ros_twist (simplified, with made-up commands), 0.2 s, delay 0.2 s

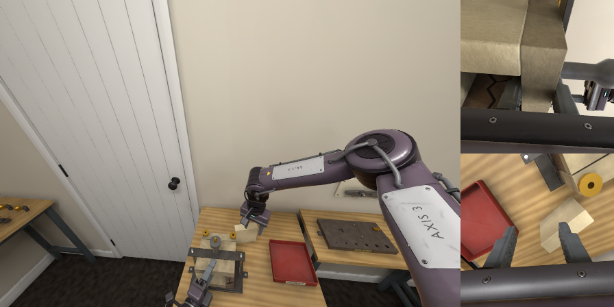R 531 -146 214, 0 0 -100, 58 81 0, 52. L 442 28 138, 86 -51 0, 0 0 100, 32. Base. Camera 146 -8 816, 86 -9 -51, -10 -99 0

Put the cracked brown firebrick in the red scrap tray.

right_twist: {linear: {x: -0.127, y: 0.015, z: -0.057}, angular: {x: 0.51, y: -0.49, z: -1.36}}
right_gripper: {position: 0.052}
left_twist: {linear: {x: -0.005, y: 0.002, z: 0.111}, angular: {x: 0.00, y: 0.00, z: 0.00}}
left_gripper: {position: 0.015}
cmd_vel: {linear: {x: 0.000, y: 0.000}, angular: {z: 0.00}}
